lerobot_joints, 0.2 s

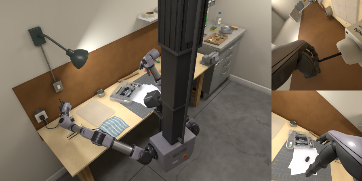R joints 141 -15 11 4 -115 16, 508 -104 369, 0 0 -100, 100 0 0, 96, tips 15 -12 123, 26 105 124, 5 106 125, -16 106 122, -40 102 103. L joints -44 138 54 83 45 -15, 734 583 190, 94 32 -5, -33 92 -21, 0, tips 15 -37 108, 21 -51 110, 5 -45 63, -12 -43 56, -28 -40 51. Torso joints 112. Base. Camera -679 610 1293, 69 -36 -63, -51 -86 -7
{"right_j1.pos": 141.1, "right_j2.pos": -14.5, "right_j3.pos": 11.0, "right_j4.pos": 3.9, "right_j5.pos": -114.7, "right_j6.pos": 15.7, "right_grip.pos": 100, "right_thumb_x.pos": 15.0, "right_thumb_y.pos": -12.0, "right_thumb_z.pos": 123.1, "right_index_x.pos": 25.9, "right_index_y.pos": 105.4, "right_index_z.pos": 124.4, "right_middle_x.pos": 5.0, "right_middle_y.pos": 106.3, "right_middle_z.pos": 125.3, "right_ring_x.pos": -16.1, "right_ring_y.pos": 106.2, "right_ring_z.pos": 121.7, "right_little_x.pos": -39.7, "right_little_y.pos": 102.0, "right_little_z.pos": 103.2, "left_j1.pos": -43.8, "left_j2.pos": 137.9, "left_j3.pos": 54.3, "left_j4.pos": 82.7, "left_j5.pos": 45.1, "left_j6.pos": -14.6, "left_grip.pos": 0, "left_thumb_x.pos": 15.3, "left_thumb_y.pos": -36.5, "left_thumb_z.pos": 108.3, "left_index_x.pos": 21.2, "left_index_y.pos": -51.3, "left_index_z.pos": 109.9, "left_middle_x.pos": 5.0, "left_middle_y.pos": -44.7, "left_middle_z.pos": 63.0, "left_ring_x.pos": -11.8, "left_ring_y.pos": -42.6, "left_ring_z.pos": 55.5, "left_little_x.pos": -27.8, "left_little_y.pos": -40.2, "left_little_z.pos": 50.6, "t1.pos": 112.1, "forward.pos": 0.0, "left.pos": 0.0, "turn_left.pos": 0.0}

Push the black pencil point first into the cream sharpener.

{"right_j1.pos": 141.1, "right_j2.pos": -14.5, "right_j3.pos": 11.1, "right_j4.pos": 3.9, "right_j5.pos": -114.7, "right_j6.pos": 15.7, "right_grip.pos": 100, "right_thumb_x.pos": 15.0, "right_thumb_y.pos": -12.0, "right_thumb_z.pos": 123.1, "right_index_x.pos": 25.9, "right_index_y.pos": 105.4, "right_index_z.pos": 124.4, "right_middle_x.pos": 5.0, "right_middle_y.pos": 106.3, "right_middle_z.pos": 125.3, "right_ring_x.pos": -16.1, "right_ring_y.pos": 106.2, "right_ring_z.pos": 121.8, "right_little_x.pos": -39.7, "right_little_y.pos": 102.0, "right_little_z.pos": 103.2, "left_j1.pos": -43.8, "left_j2.pos": 137.7, "left_j3.pos": 55.1, "left_j4.pos": 83.3, "left_j5.pos": 45.1, "left_j6.pos": -15.7, "left_grip.pos": 0, "left_thumb_x.pos": 16.4, "left_thumb_y.pos": -45.6, "left_thumb_z.pos": 103.8, "left_index_x.pos": 20.2, "left_index_y.pos": -41.4, "left_index_z.pos": 102.2, "left_middle_x.pos": 5.0, "left_middle_y.pos": -44.7, "left_middle_z.pos": 62.9, "left_ring_x.pos": -11.6, "left_ring_y.pos": -42.6, "left_ring_z.pos": 55.4, "left_little_x.pos": -27.5, "left_little_y.pos": -40.2, "left_little_z.pos": 50.5, "t1.pos": 112.1, "forward.pos": 0.0, "left.pos": 0.0, "turn_left.pos": 0.0}
